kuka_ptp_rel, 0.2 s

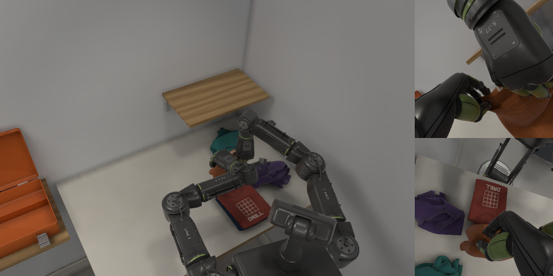R joints 101 13 -86 49 94 -103 -132, 619 -140 223, 58 -12 -81, -80 14 -59, 2, tips 19 42 122, 16 60 126, 4 58 125, -12 55 120, -28 54 109. L joints 90 8 -83 93 24 -103 89, 585 -10 230, 45 13 -88, -85 -25 -47, 0, tips 19 -44 122, 30 -59 126, 3 -55 125, -12 -50 122, -28 -52 109. Torso joints 363. Base. Camera -404 441 1429, 67 -26 -70, -32 -95 5

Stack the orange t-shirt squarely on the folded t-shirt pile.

R: PTP_REL {A1 0.40, A2 2.24, A3 0.66, A4 4.40, A5 0.59, A6 -0.82, A7 2.77}
R: GRIP(0.0)
L: PTP_REL {A1 0.30, A2 -0.67, A3 0.53, A4 1.39, A5 0.33, A6 -2.14, A7 0.36}
